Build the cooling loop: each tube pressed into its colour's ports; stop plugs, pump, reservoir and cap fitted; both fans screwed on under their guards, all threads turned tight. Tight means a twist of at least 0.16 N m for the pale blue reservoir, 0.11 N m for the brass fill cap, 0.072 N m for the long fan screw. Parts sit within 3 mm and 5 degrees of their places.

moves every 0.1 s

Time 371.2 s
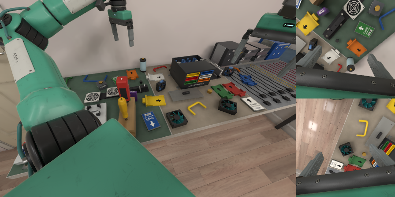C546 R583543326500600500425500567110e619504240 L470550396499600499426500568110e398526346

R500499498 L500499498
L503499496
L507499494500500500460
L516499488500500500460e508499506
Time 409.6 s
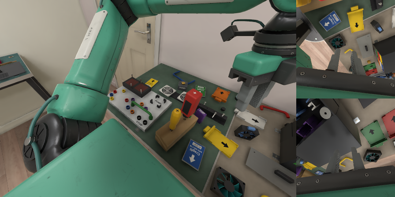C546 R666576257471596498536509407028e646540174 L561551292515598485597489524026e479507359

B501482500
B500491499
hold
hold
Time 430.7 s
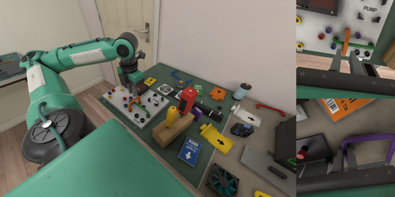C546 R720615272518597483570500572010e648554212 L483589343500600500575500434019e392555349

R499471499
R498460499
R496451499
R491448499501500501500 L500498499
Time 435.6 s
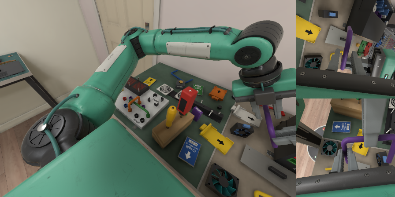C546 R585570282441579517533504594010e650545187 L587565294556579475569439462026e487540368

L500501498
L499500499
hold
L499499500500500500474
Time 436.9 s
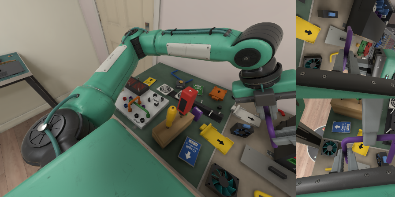C546 R585571282441579518533504594010e650545187 L587566294556579475569439462010e488540368

R499499500
hold
hold
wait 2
R502495498 L495495503
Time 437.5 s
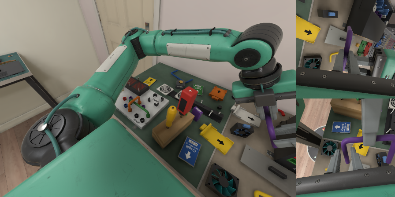C546 R585570282441579518533504594024e650545187 L587566294556579475569439462010e488541368

R506490498 L491491508500499501500
R509490502501498499500 L485491520498496503500
R510494508503496497500 L481494533497493506500e472498507
R511500518505493494500 L478498544496491508500
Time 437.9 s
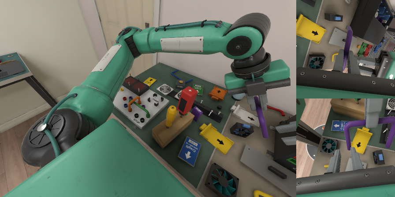C546 R589567283442580518531501595024e650544188 L582563302554581476574441467010e480540370

R513505526507491491504 L477500548496489509500
R515510532508489489500 L476502550496488510500
R516512534508488489500 L474503549496487511500e469502504
R516513534508487489500 L472504548496486511500e468501503
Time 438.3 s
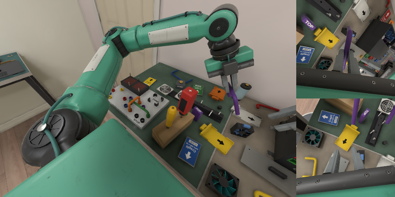C546 R596571296451585518515487598028e649545199 L572564323545587479586451485010e466541372

R516513533508487488500 L470504546497485511500e470502502
R517513532508487488500 L468505542497485511500e472500500
R518513531507487488500 L466505538497485510500
R520514530506487488500 L463505533498485510500
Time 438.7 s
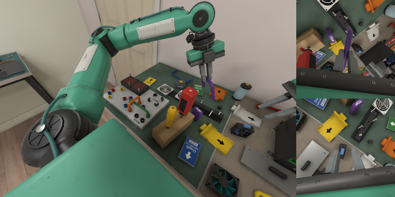C546 R603577310462590519492476597028e648545211 L559566342536592483593465507010e452541372

R520515529506486488500e494500524 L461505529499485510500
R522515528506486488500 L458506523499484510500
R523515527506486488500 L455506518499484510500
R525516525505486488500 L452506513499484510500e466500493
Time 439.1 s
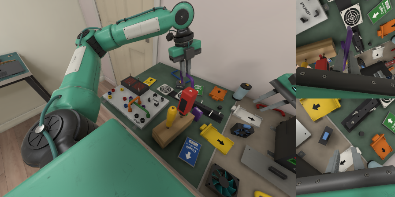C546 R613584323474594520468472590028e645546221 L541569352525596488593479529010e438543370

R526516523504486488500 L450506509500484510500
R527515522504486488500 L447506504500484510500
R529515521504486488500 L445507500500484509500
R530516520503486488500 L445508497501484509500
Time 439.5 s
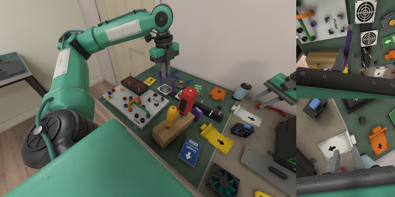C546 R624591333486597522445474579028e642548229 L518572355514599492585492551010e421544365

R531517519502486488500 L446508494502485508500
R533517518502486488500 L447510492502486508500
R533518516502485488500 L448512491502486508500
R534518515501485488500 L455516491502488507500
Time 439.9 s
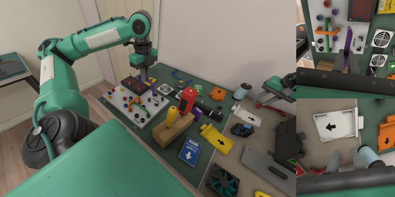C546 R638599341498597522425484565028e639550235 L496577352504600497573499569010e405549357

R534519515501486488500 L464521492501491505500
R531519514500488489500 L479528495501495503500
R526518511500490491500 L492530497
R518513507500493494500 L499524498500499500500
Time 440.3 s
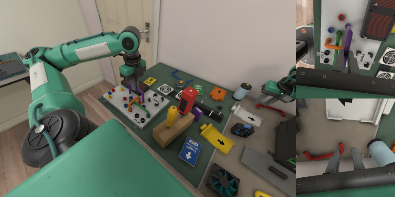C546 R651607348509597523413496549028e636553242 L486588350499600499566501575010e395553350

R511510503500496496500 L500515498
R504505501 L500506498
hold
L500499499
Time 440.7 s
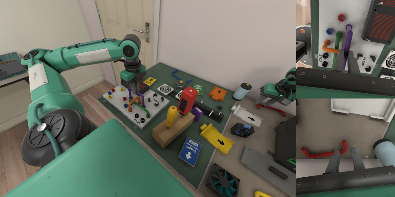C546 R654610349512597523411500546028e635555243 L485593350499600499566501575010e394554349

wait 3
R500498498 L501499498
L502499498
hold
hold
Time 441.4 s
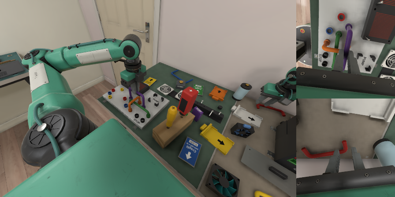C546 R654610349512597523411500546028e635555243 L486593350500600499566501575010e394554350

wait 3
L500501499501500501500
L499503499
L500504498
L500504498
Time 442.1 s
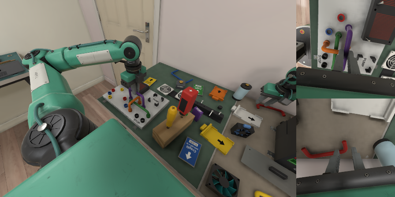C546 R654610349512597523411500546028e635555243 L486594350499600499566501575010e394554350

L500505498
L500505499
L500504499
L500504499
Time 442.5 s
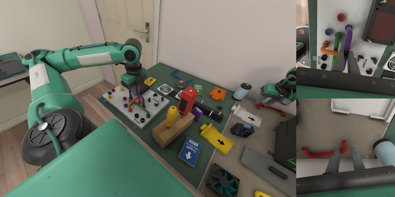C546 R654610349512597523411500546028e635555243 L486596350499600499566501575010e394555350

L500505499500500500500
L500499499
hold
hold
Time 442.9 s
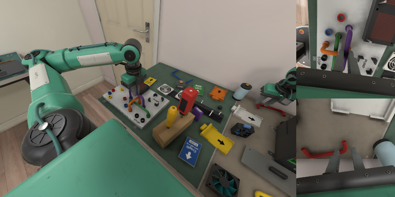C546 R654610349512597523411500546028e635555243 L486596350499600499566501575010e394555350

hold
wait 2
L500498499500500500510
L500498498500500500509
hold
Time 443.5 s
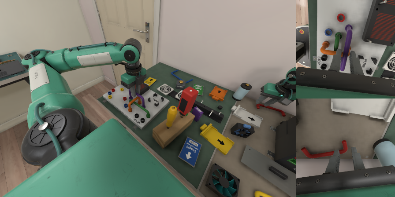C546 R654610349512597523411500546028e635555243 L485596350499600499566501575019e394555349

L500499499
hold
hold
R500503498 L500493498
R500508498500501500500 L500486498
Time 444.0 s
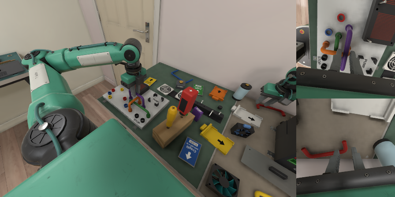C546 R654610349512597523411500546028e635555243 L486595350499600499566501575019e394555350

R500512498 L500478499
R499512499 L500474499
R499510499 L500477499
R500507498 L500482498
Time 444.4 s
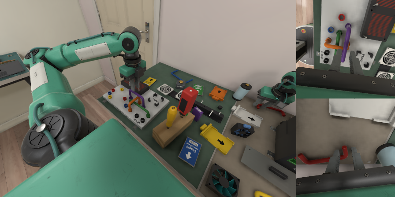C546 R654615349512597523412500547028e635557243 L486586350499600499566501575019e396553351

R500503498 L500490498
hold
L500499499
R500499499500500500472
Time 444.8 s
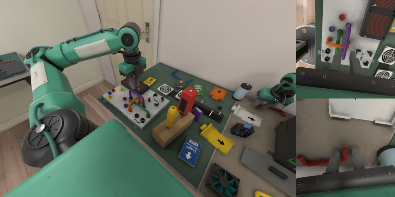C546 R654616349512597523412500547028e635558243 L486584350499600499566501575019e396553351

hold
hold
hold
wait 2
R500493498 L505495499499499500500
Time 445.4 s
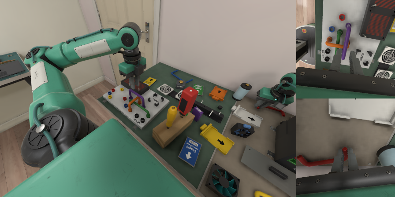C546 R654616349512597523412500547011e635558243 L486584350499600499566501575019e396553351

R500486498 L511490499498497500500
R500478499 L521482498497494499500
R498473498501499500500 L530475497496492499507
R490470495504497501500 L538470498495490499500
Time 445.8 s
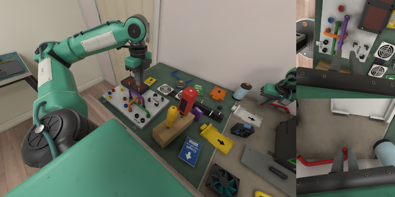C546 R654608349512596523412500547011e636554243 L494577350500600494560505580023e405550357

R480470491507494502500 L542467497494489499500e546481522
R471469487510492502500 L543466496493488500500e547479519
R465466485513490502500 L543467496493488500500e545478515
R462466484514489502500 L544468496493488500500
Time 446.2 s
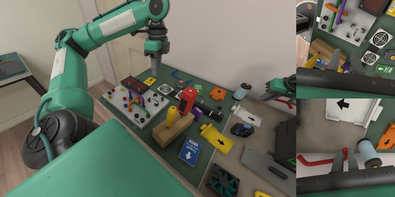C546 R642595344507592538407492536011e642550230 L512563349502599485545513588026e424541366

R461466484515488502500 L545468495494488500500
R460467484515489502500 L545469495494488500500
R460467484515489501500 L545469494493488501500
R460466484515489500500 L545470494492488501500
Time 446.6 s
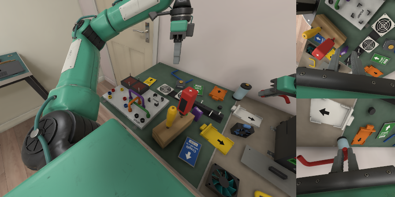C546 R628583338498584555403485520011e647550216 L529552348504597477531521593026e444533369

R461466484516490499500 L546471493493488501500e545482499
R461467485516491499500 L546473492493488501500e545481496
R460467485516491499500 L547474491492488502500e546481493
R460467485516491498500 L548476490492488502500
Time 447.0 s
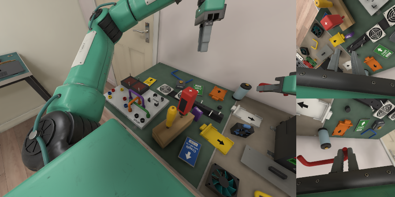C546 R609567331490567574401484501011e649550206 L552539346506593465511534593026e463525368

R461466484517491498500 L549478488492488502500
R461465485517492497500 L549483486492488503500
R461465485517493497500e501498491 L549488483492488504500
R460463486517493497500 L547498479492489503500
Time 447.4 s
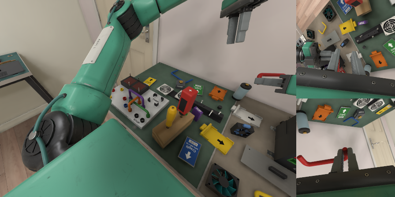C546 R593553325483548586401490486011e650549201 L573531340509589455492545589026e483520363

R461463487516494496500 L543508476493490503500e536501488
R466466490514495497500 L532517476495493502500
R472470493512497497500 L520521478498496501500
R481478497508498498500 L509520484
